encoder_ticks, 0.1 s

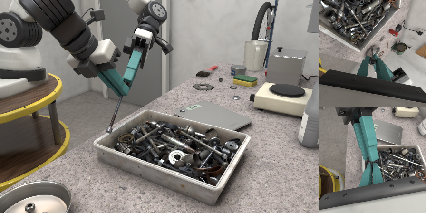R joints -17 30 -8 106 48 39 52, 612 74 171, 15 58 -80, 96 9 25, 6. L joints 22 31 5 108 57 59 157, 606 107 184, 22 -81 -54, 48 -40 78, 21. Camera 1031 -426 403, -48 78 -40, 85 52 0
1859,2394,1961,3259,2597,2493,2645,6,2296,2400,2101,3282,2700,2716,3840,21

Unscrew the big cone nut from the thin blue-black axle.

1858,2394,1960,3259,2595,2493,2646,0,2294,2399,2098,3282,2700,2716,3865,36
